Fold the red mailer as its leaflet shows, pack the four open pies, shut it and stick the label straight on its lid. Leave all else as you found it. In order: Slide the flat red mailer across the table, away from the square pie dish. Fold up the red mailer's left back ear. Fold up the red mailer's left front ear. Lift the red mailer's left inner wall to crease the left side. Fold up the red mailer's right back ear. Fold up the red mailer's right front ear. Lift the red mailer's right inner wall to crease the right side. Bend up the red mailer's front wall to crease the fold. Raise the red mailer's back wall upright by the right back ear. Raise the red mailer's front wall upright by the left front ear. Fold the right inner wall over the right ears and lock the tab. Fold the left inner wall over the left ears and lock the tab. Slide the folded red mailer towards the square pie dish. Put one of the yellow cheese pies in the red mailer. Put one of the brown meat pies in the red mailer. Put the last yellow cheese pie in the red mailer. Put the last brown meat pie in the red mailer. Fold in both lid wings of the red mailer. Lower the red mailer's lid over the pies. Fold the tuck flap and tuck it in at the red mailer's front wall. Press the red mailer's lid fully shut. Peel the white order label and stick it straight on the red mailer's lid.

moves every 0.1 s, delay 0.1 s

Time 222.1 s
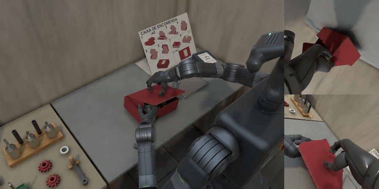C545 R516704461483598507410482540030t516525623i523570624m506570623r491540563l479539557e614689478 L497714445452500588420459456000t515458622i523444624m506447624r490457556l478458551e507721319

R500497499500501499500t497485501i501511501 L505501497498501500500
R501500496498500495500t497486501r500500501 L506504493495500498500
R501501495497500492500t499489500 L506504491494500497500
R501501494497500491500 L506503491494500496500
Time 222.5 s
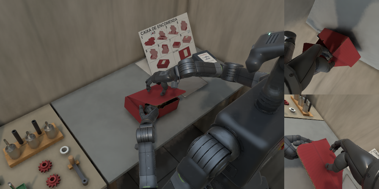C545 R516704460489599505409488540055t513511624i524581625m506581625r491540566l479539559e611687478 L499715443453505588419459458000t514458622i523444624m507447624r490457556l478458551e507721318

R502501493496500491500 L507503491494500496500t498474486m499504498
R502501494496500491500t501498500 L507504491493500496500e504501498
R502500494496500492500t501500500 L507503492493500497500e503501499
R502501494496500491500t501504500 L507503492494500497500e501500499
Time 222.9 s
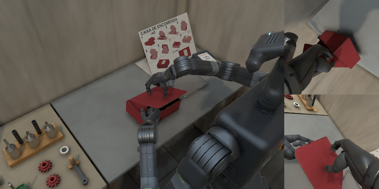C545 R517705457501600500409501541059t514506624i524581625m506581625r491540566l479539559e606685477 L501717440453514587417461461000t515458622i523443624m506447624r490457556l478458551e508721317

R502502494496500491500t501506500 L507503492494500496500e500500498
R502502493496500491500 L507503491494500496500e499499498
R502501494496500491500 L507502491493500496500e499499499
R503502493496500491500t501502500 L506503492493501496500e498499499
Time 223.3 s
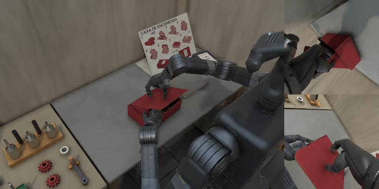C545 R518706454514599494410515540054t514512624i524581625m506581625r491540566l479539559e601683476 L504719436454522586415463464000t515457622i523442625m506447624r490457556l478458551e509721315

L505502495e498499500
R501500498499500498500 L503501498497500499500
R501499500
L501499500
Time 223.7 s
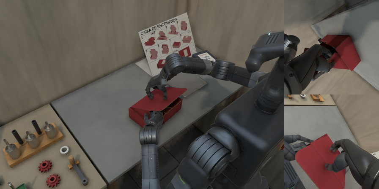C545 R518706453519598492411521540053t515513624i524581625m506581625r491540566l479539559e599682475 L505719435454526585414464465000t515457622i523442625m506447624r490457556l479458551e509721315

Rt501499500
Lt498486494i498516493m500502499
Lt500499500i500502500m500501500
Lt500501500i500499500m500499500
Lt499501500i499499500m500498500
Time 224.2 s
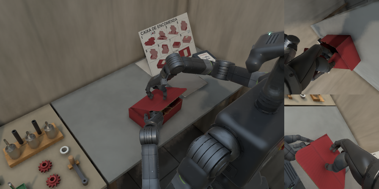C545 R518706453519598492411521540053t516513624i524581625m506581625r491540566l479539559e599682475 L505719435455526585414464465000t516459623i523440626m506447624r490457556l479458551e509721315

Lt499501499i499499499m500497499
Rt500499501 Lt499502500i500498500m500497500
Lt499508501i500495500m500493501r500502502l500502502
Lt499510502i501494500m500493502r500502506l500502506
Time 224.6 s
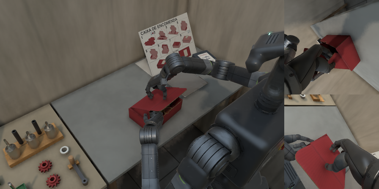C545 R518706453519598492411521540053t515513625i524581625m506581625r491540566l479539559e599682475 L504719435455527585414463465007t515462623i523437625m506443624r490458556l478459551e509721315

Rt499498500 Lt500508501i501496500r500500505l500501506
Lt500504501i501500500m500497501r500501503l500501505
L504500496i500503500r500500502l500500505
L509501488r500500502l500500506
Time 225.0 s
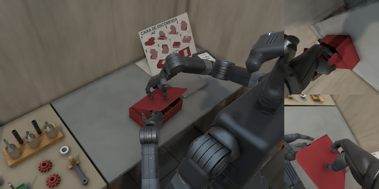C545 R518706453519598492411521540053t514512625i524581625m506581625r491540566l479539559e599682475 L505719434455527585414463465019t515470624i524435625m506437626r490459562l478461558e509721315

L514502480r500500502l501500504
L515501474500500499500r500500502l501500500
L508500473498500496500r500500502e505490473
Rt501500499 L494500477495498490500r500500502e493486480
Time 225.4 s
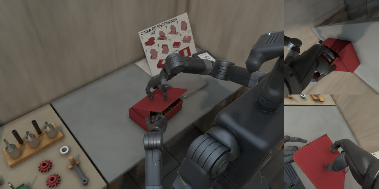C545 R518706453519598492411521540054t514512625i524581625m506581625r491540566l479539559e599682475 L509720425455528585413465466018t515470624i524436625m506437626r490459564l479461561e511718305

L481500482492497486500e483483487
L474500484491497483500e478480489
R499501499499499497500t500499500i500502500m500502500e496492501 L474500489491497483500
R496503495497496491500e487483500 L476501500491496483500
